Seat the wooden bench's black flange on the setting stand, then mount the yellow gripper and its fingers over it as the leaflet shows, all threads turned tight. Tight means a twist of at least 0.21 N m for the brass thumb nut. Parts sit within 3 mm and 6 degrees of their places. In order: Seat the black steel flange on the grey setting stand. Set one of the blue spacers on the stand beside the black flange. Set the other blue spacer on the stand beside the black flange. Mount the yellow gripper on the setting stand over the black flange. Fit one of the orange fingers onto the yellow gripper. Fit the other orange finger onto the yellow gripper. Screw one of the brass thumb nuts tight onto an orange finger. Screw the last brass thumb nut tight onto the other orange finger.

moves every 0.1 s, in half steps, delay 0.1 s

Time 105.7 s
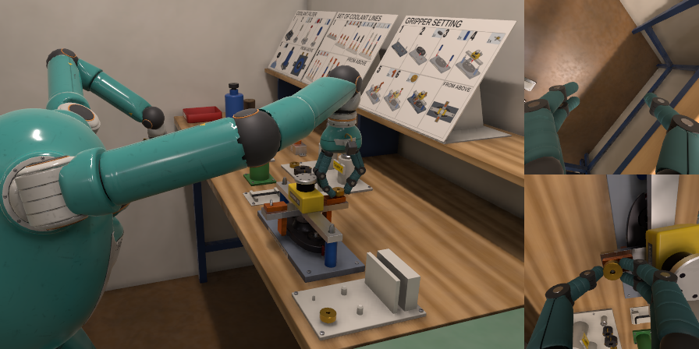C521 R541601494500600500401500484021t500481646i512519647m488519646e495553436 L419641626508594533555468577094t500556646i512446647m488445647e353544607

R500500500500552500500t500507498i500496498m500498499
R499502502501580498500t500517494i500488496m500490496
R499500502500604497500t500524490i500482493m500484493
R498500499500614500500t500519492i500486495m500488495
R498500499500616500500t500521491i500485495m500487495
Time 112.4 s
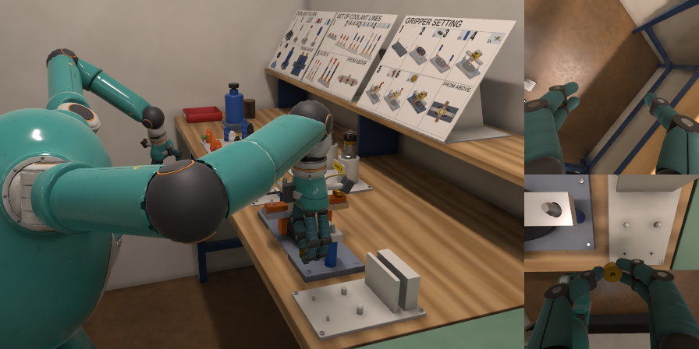C521 R518606438500600499542499409017t500482644i512514646m488517646e477554373 L419641625508594533555468577094t500556646i512446647m488445647e353544607

R480478557500402500500
R480480557502402501500e524492538
R480480557500402500500
R482480559500402500500
R481482560500400500500
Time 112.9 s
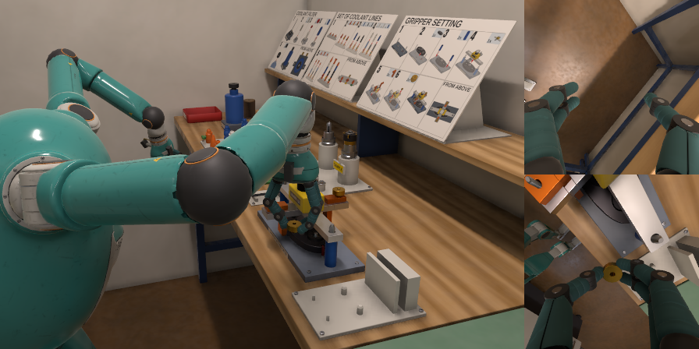C521 R513600454501600500598499478017t500482644i512514646m488517646e483553383 L419641626508594533555468577094t500556646i512446647m488445647e353544607

R479482562500402500500
R478482563500402500500
R479482566500402500500e522494558
R478486568500406500500
R478490568500414500500
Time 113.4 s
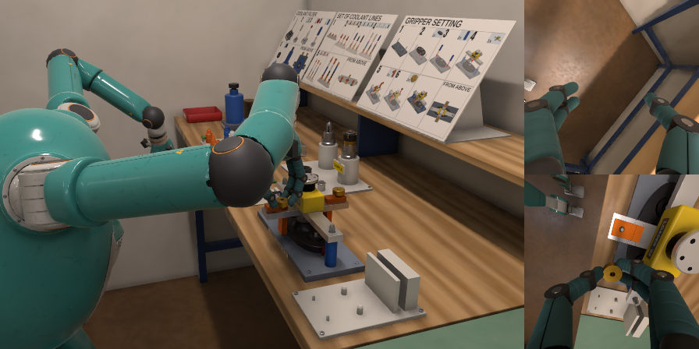C521 R507595471500600501576499565017t500482644i512514646m488517646e490554397 L419641626508594533555468577094t500556646i512446647m488445647e353544607

R483500554500432500500
R487506538500452500500
R493508520500474500500
R498506506
hold
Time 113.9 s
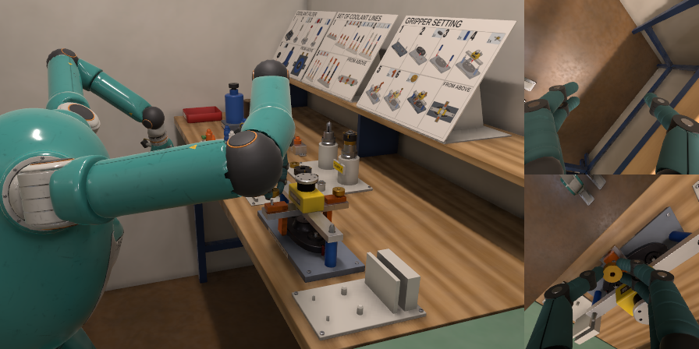C521 R503596482500600501538500592017t500482644i512514646m488517646e494555409 L419641626508594533555468577094t500556646i512446647m488445647e353544607

hold
hold
R498504503
R496508505
R498510503
R499510502
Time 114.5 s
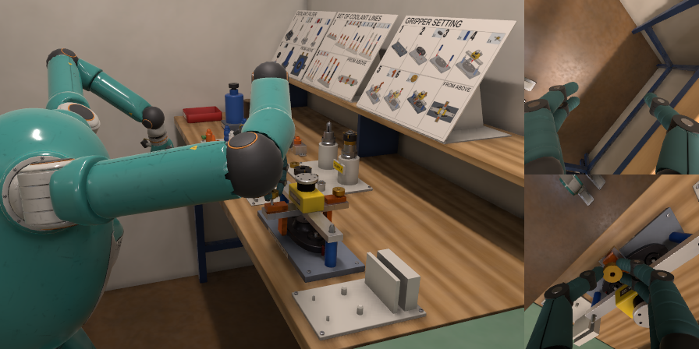C521 R503597482500600501539499592017t500482644i512514646m488517646e494556409 L419641626508594533555468577094t500556646i512446647m488445647e353544607

R500510500
R500510500
R500508500499504502500
R500506500500514500500
R500504500500536500500
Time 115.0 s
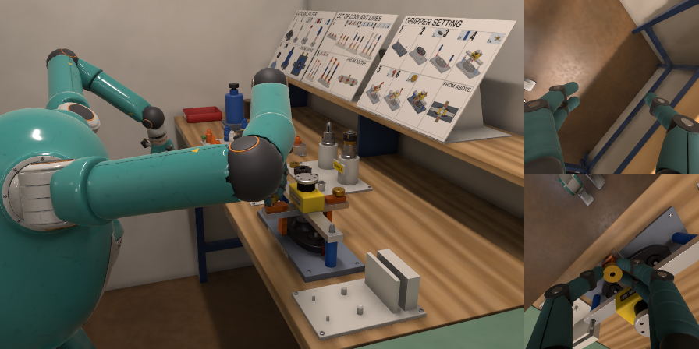C521 R503600483499600500540500592017t500482644i512514646m488517646e495557409 L419641626508594533555468577094t500556646i512446647m488445647e353544607

R500500500500558500500
R502500501500586500500e497486500
R502500501500608500500
R502500501500618500500
R503500500500620500500
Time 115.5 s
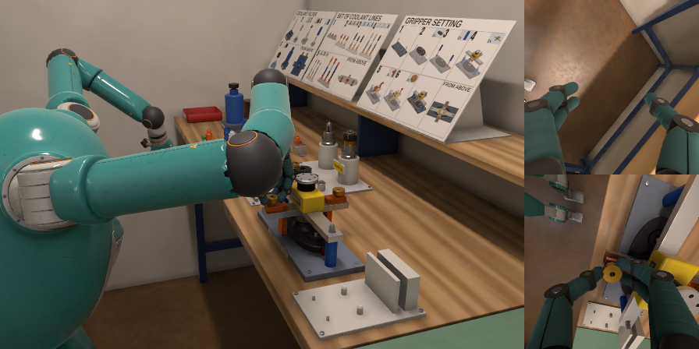C521 R503600483500600500587500550017t500482644i512514646m488517646e494555409 L419641626508594533555468577094t500556646i512446647m488445647e353544607

R503500500500620500500e497486498
R503500500500622500500
R501500498500622500500
R501500498502620501500e494480495
R501500498502620501500
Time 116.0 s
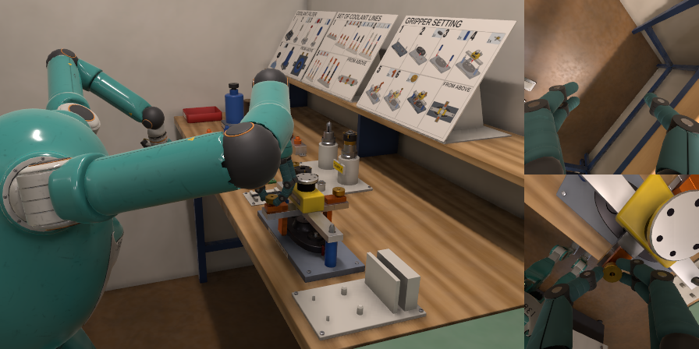C521 R504600483500600500582500443017t500481644i512514646m488517646e493552409 L419641626508594533555468577094t500556646i512446647m488445647e353544607

R501500498500620500500
R500502497500620500500
R500500497500620500500
R500500497502620501500e495486494
R500500497502620501500
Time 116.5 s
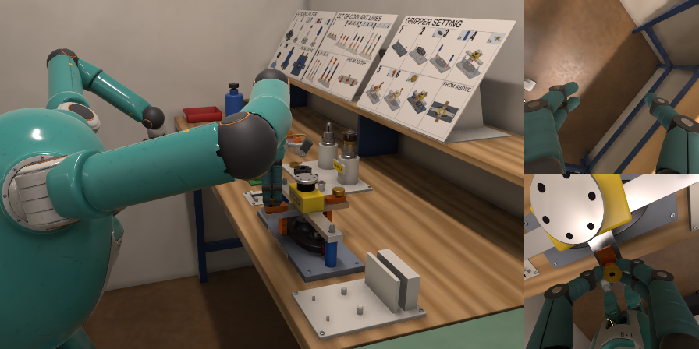C521 R504600483500600500485500401017t500481644i512514646m488517646e492548408 L419641626508594533555468577094t500556646i512446647m488445647e353544607

R500500497500622500500
R498500499500620500500e494480501
R498500499500620500500 Le499506502
R497502498499620502500
R498504499500622503500
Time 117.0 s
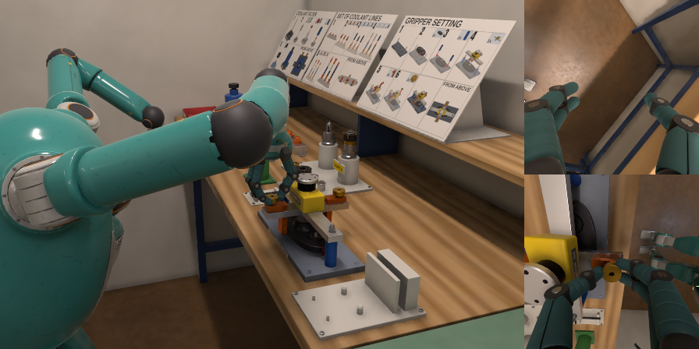C521 R504600482500600501404501471017t500481645i512513646m488516646e490543407 L419641626508594533555468577094t500556646i512446647m488445647e353544607

R500500500500622503500e493482500
R497500500500620503500
R497500500500620500500
R499500502500620500500e492480504
R499500502500612500500
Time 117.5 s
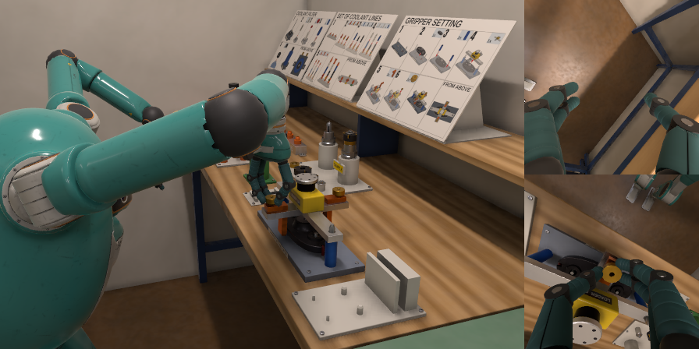C521 R503600482500600500432500574017t500481645i512513646m488516646e489539407 L419641626508594533555468577094t500556646i512446647m488445647e353544607

R499500502500572500500
hold
hold
hold
R500502500500494500500t500512496i500492497m500490497
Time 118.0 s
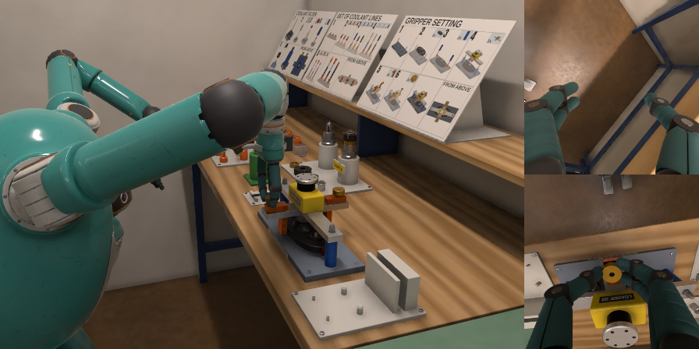C521 R503600482500600500480500598017t500481645i512513646m488516646e488537408 L419641626508594533555468577094t500556646i512446647m488445647e352545607

R500500500500486500500t500501500i500499500m500499500
R500496500500466500500t500499500i500501500m500501500
R502492501500442500500t500498500i500502500m500503500
R502492501500414500500t500497499i500503499m500503499
R502496501500392500500e504510501
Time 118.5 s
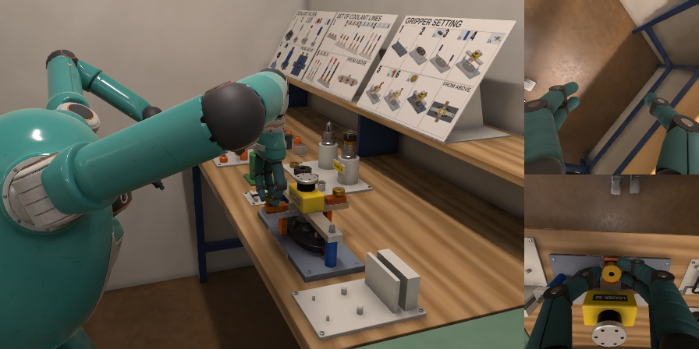C521 R503600482500600500456500590022t500478645i512516646m488519646e488538408 L419641626508594533555468577094t500556646i512446647m488445647e352545607

R501500498500382500500i500502500m500502500
R500500500500380500500t500499500i500501500
R500500500500380500500t500500501i500504501m500502501
R502500501500378500500i500505501
R500500500500378500500e504512501
